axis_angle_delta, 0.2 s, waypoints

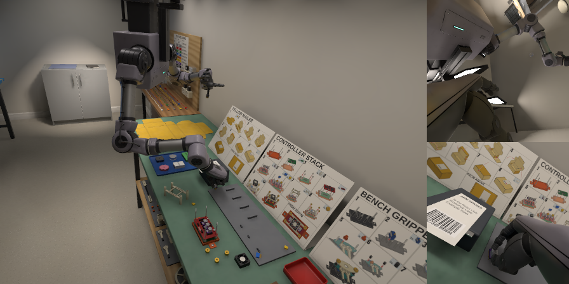R 450 -328 45, -4 10 -99, 85 52 2, 0, tips 13 36 123, 21 57 126, 5 44 70, -11 40 62, -27 38 57. L 358 107 416, 74 -64 18, 66 65 -39, 96, tips 15 12 123, 26 -105 124, 5 -106 125, -16 -106 122, -40 -102 103. Base. Camera 535 -1269 727, -10 89 -44, 99 15 7

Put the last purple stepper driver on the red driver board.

right position: -0.8 -5.6 0.1; rotation: -0.01 0.00 1.00 23.9; gripper: 0.0; thumb: 0.4 1.7 -0.6; index: -0.2 -2.0 -0.9; middle: 0.0 0.0 -0.4; ring: 0.0 0.0 -0.4; little: 0.0 0.1 -0.3
left position: 0.0 0.0 0.0; thumb: 0.0 0.0 0.0; index: 0.0 0.0 0.0; middle: 0.0 0.0 0.0
base: 0.0 0.0 0.0
